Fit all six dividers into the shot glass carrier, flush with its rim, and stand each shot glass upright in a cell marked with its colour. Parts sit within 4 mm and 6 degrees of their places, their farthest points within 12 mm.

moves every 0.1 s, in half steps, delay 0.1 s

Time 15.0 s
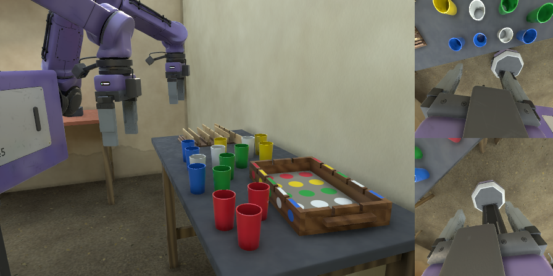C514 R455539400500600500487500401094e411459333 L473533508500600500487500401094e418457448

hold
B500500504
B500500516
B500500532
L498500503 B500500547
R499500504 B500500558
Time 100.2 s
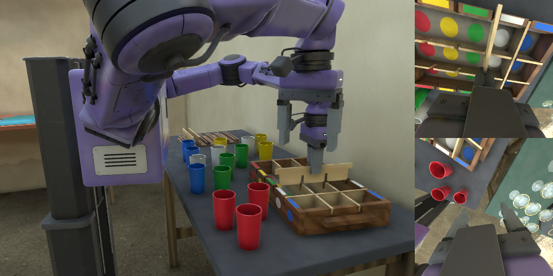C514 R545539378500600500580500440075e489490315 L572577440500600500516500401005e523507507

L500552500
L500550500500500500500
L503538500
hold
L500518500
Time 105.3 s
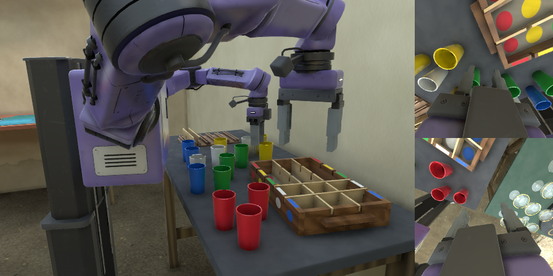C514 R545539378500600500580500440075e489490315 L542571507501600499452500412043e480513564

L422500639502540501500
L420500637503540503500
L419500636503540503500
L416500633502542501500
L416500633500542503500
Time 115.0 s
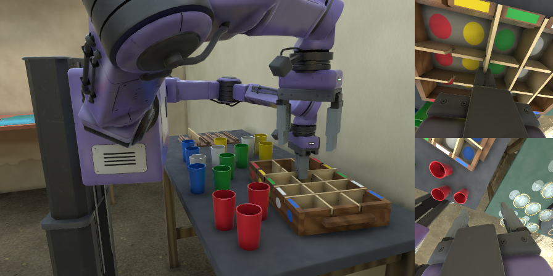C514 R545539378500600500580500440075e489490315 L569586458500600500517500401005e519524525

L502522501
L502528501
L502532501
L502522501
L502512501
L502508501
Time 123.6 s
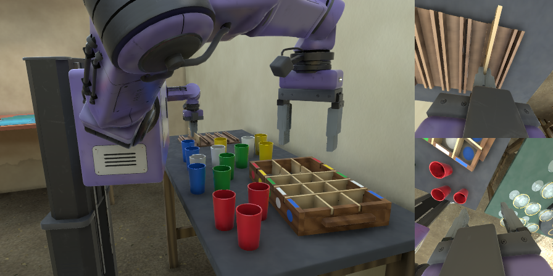C514 R545539378500600500580500440075e489490315 L480589614500600500405500470005e416532560

L501476498
L504452495
L517428475500492500500
L532416448500480500500
L550424419500470500500
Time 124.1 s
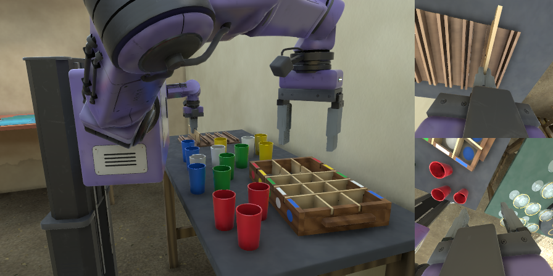C514 R545539378500600500580500440075e489490315 L481583613500600500405500470005e415530560

L564440396500462500500
L571456384500458500500
L575464377499454502500
L576466376497454500500
L578468374497454500500
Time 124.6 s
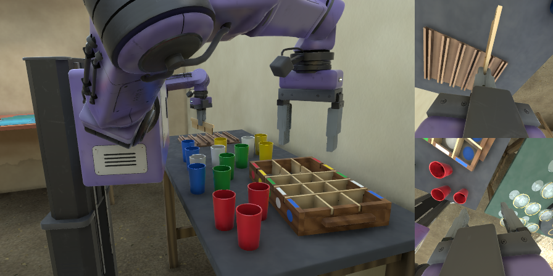C514 R545539378500600500580500440075e489490315 L492571594500600501415501448005e416523561

L578470374498454499500
L578472374498454499500
L576480373498454499500
L576486373498454499500
L578494371497452500500
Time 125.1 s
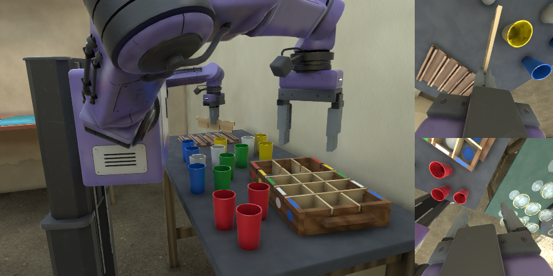C514 R545539378500600500580500440075e489490315 L508565570500600501435501424005e424518565

L579498373498452499500
L579500373498452499500
L579500373498452499500
L578500371500452500500
L578498371500452500500
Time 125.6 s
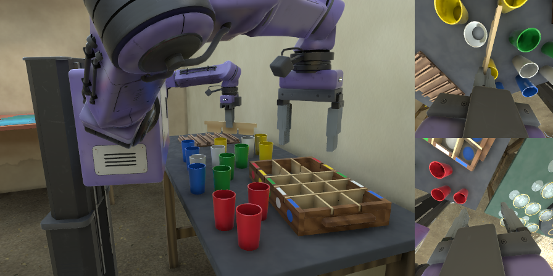C514 R545539378500600500580500440075e489490315 L523565545500600500463500407005e443519570

L578498371498454499500
L578500374498454499500
L578500374498452499500
L578500374498452499500e636510457
L576500373498458499500e636504444
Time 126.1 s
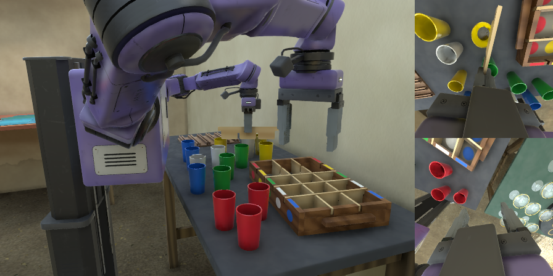C514 R545539378500600500580500440075e489490315 L538565520500600500494500400005e471522568

L576502373498466499500e627504436
L578508374500476500500e624504425
L578516374e613508418
L578526377e607512410
L574532381500498497500e593514408
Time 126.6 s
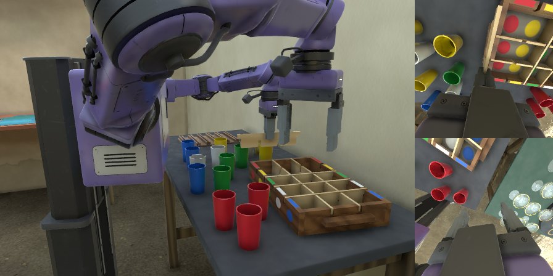C514 R545539378500600500580500440075e489490315 L554566495499600500516500401005e497523555

L564538399e574518418
L550536421e553520433
L531528450
hold
hold
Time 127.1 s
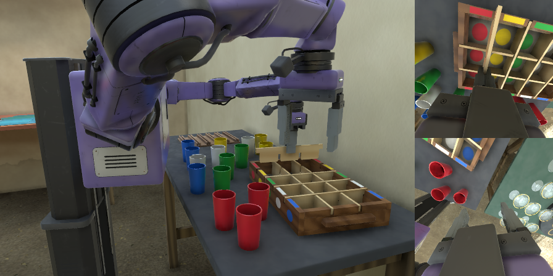C514 R545539378500600500580500440075e489490315 L565572476500600500517501401005e511526539

hold
hold
L500510500
L500520500
L500532500
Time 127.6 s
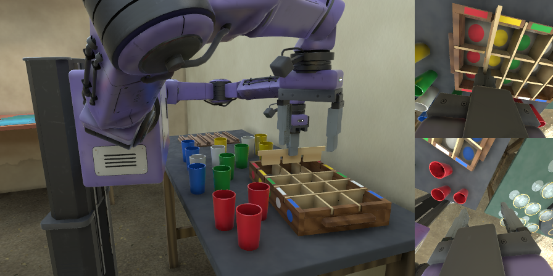C514 R545539378500600500580500440075e489490315 L566574475500600500517500401005e512527538

L500542500
L500550500e497532497
L500552500
L500550500
L500548500
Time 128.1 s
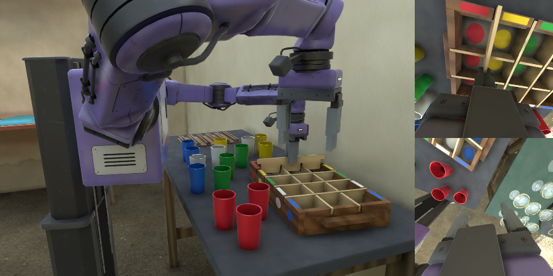C514 R545539378500600500580500440075e489490315 L566581475501600500517500401005e511531538

L500540500
L500532500
L498524499
hold
hold
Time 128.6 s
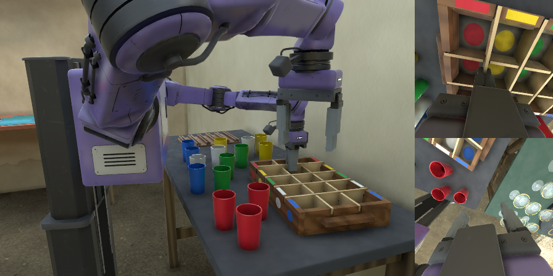C514 R545539378500600500580500440075e489490315 L566586475501600500517500401005e511534538

hold
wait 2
L498516499
L498524499
L498530499
L498532499
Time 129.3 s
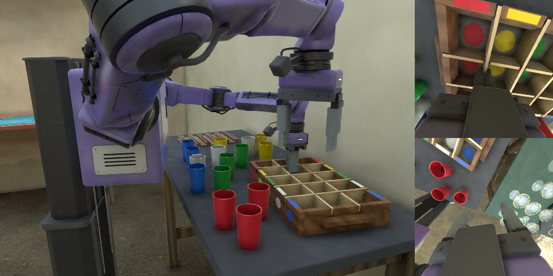C514 R545539378500600500580500440075e489490315 L566588475501600501517500401005e511534538

L500532500
L500528500
L500520500e498514499
L500512500e498512499
L500506500
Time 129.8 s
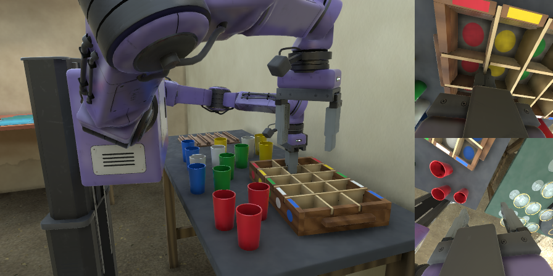C514 R544539378500600500580500440075e489490315 L566588475502600501517500401005e511535538

L500502500
L500500500
hold
hold
hold
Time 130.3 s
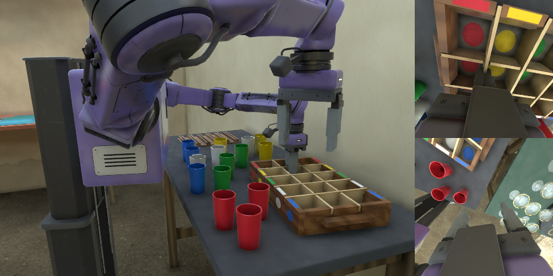C514 R545539378500600500580500440075e489490315 L566588475502600501517500401005e511535538

L500500500499500504540
L500500500499500504540
L500500500500500503540
L500500500499500502530
hold
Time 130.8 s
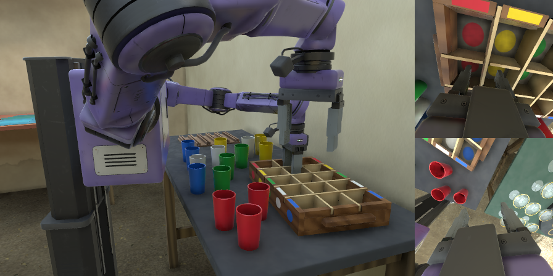C514 R545539378500600500580500440075e489490315 L566588475500600500517500401070e511535538

hold
L500488500
L500468500
L498438506500504500500e501468508
L494408519500510500500e496454517
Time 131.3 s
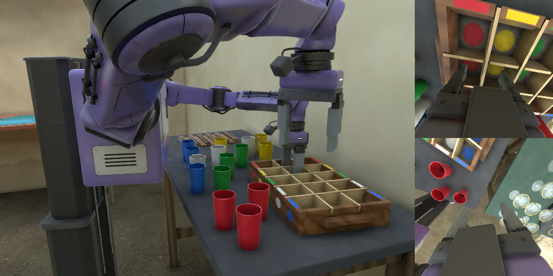C514 R545539378500600500580500440075e489490315 L566586475500600500517500401075e511534538

L489406540500518500500e485456529
L483426568500530500500e470470543
L479458588502540501500e454492556
L477482602502546501500e446504559
L476496607502548501500e440510559
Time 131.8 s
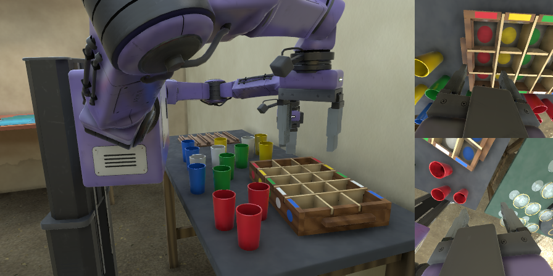C514 R545539378500600500580500440075e489490315 L564571485500600500500500400075e507527545

L475500608502548501500e437510557
L475502608500548500500e430512556
L475502608500548500500e434510549
L475504608502548501500
L475504608502548501500
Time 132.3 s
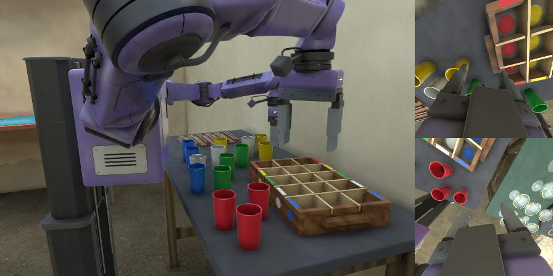C514 R545539378500600500580500440075e489490315 L559571507500600500467500406075e494530556

L478502598502544501500
L482502582500538500500
L486502559500528500500
hold
L497500516
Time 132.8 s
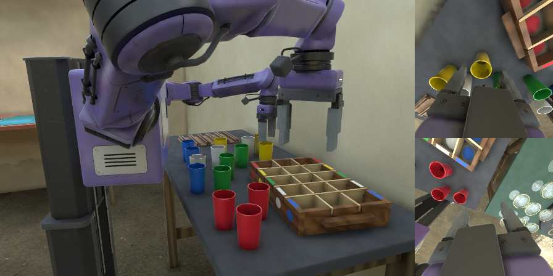C514 R545539378500600500580500440075e489490315 L555572523500600500443500418075e483529563

hold
hold
hold
L499522502e498514499
L499546502
L499566502
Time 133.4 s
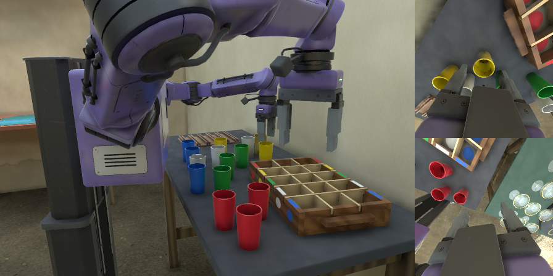C514 R545539378500600500580500440075e489490315 L555572525500600500442500419075e481530564

L502570501
L500552500
hold
hold
hold
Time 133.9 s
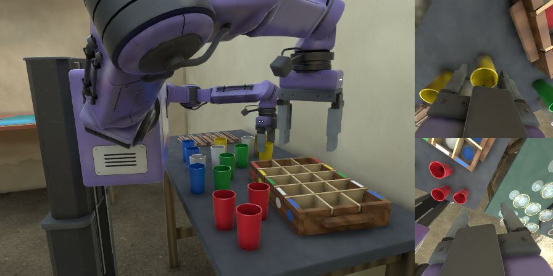C514 R545539378500600500580500440075e489490315 L555583525500600500442500419075e480533563

hold
L500500500500500500476
hold
hold
hold
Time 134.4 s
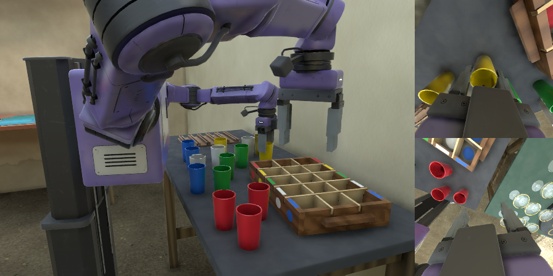C514 R545539378500600500580500440075e489490315 L555584525500600500442500419055e480533563

R499502504 L500496500
R496508523500504500500 L501478496500500500496
R492516546500506500500 L503454484
R487528579500510500500 L510430458e533488486
R480538605500514500500 L515416431
R475546624500516500500e559452572 L520414406
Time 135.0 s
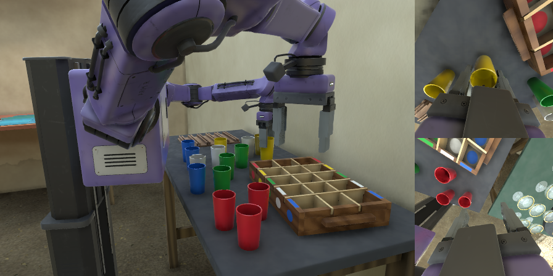C514 R544541386500600500578500437075e492487318 L556577521500600500442500418055e482532563

R471552631500518500500e564454582 L525420389
R464554633503518500500 L527440375
R458554633503518500500 L528460368e590480433
R451552632503518500500 L529482361e586492426
R445552630503518500500 L528496358500500500500e583498416
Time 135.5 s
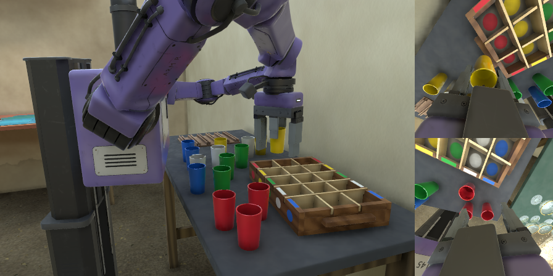C514 R538552411500600499570499428075e504477335 L561564499500600500442500419055e497527554

R438552626503518500500e544470617 L530504359e580498411
R433554622503518500500e535478621 L527508362e573498407
R426552619503518500500e527484624 L524508378e559498416
R421552615503516500500e519488628 L520504401e543500429
R417550613503512500500e513492628 L513502437
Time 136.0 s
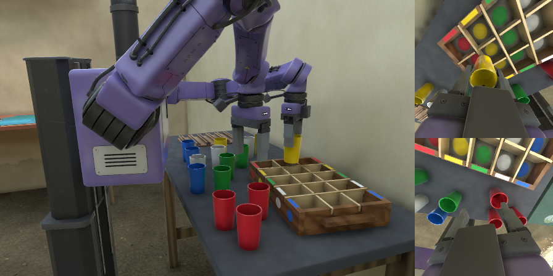C514 R525562435500600499560499420075e512471358 L566565472499600501442500418055e513527537

R415550609e507498626 L506502468
R423544595e502504610
R437536575
R458522548502500501500
hold
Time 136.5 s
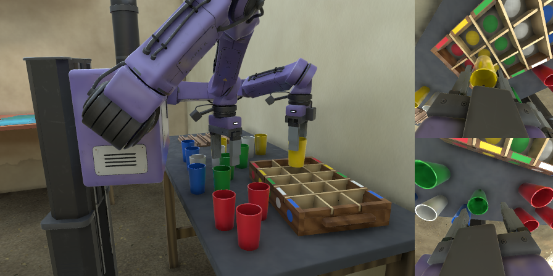C514 R511571454500600499557499418075e514470382 L567565467500600500442500418055e516527531

hold
hold
hold
hold
R500522500 L500520500
R500546500 L500542500
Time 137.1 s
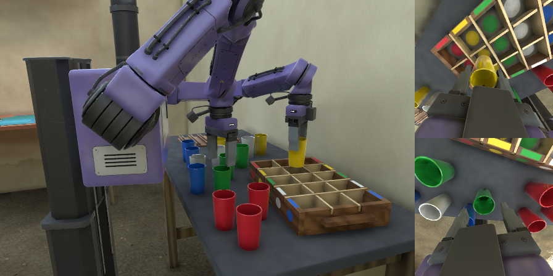C514 R509572456500600500557500418075e513471386 L567565466500600500442500418055e516527531

R500566500 L500570500
R502570501 L502584501e492552501
R502552501 L500576500e490548502
R500530500 L500558500e493540499
L498532499
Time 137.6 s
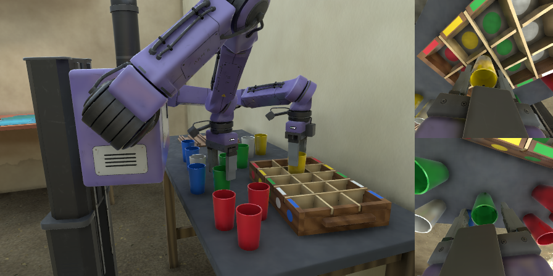C514 R509583456500600500557500418075e515474391 L568578467499600500442500418055e515534531

hold
hold
hold
hold
R500500500500500500476 L500504500500500500520
hold
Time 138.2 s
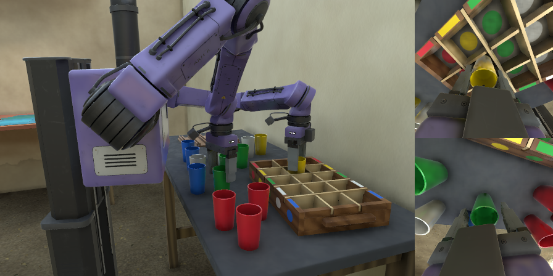C514 R509584456500600500557500418075e516475392 L567581466500600500442500418055e515536531

hold
hold
R503488500 L500486500
R507468498500498500500e501492477 L500464500
R527446494501494498500e504490459 L499432504500498500500
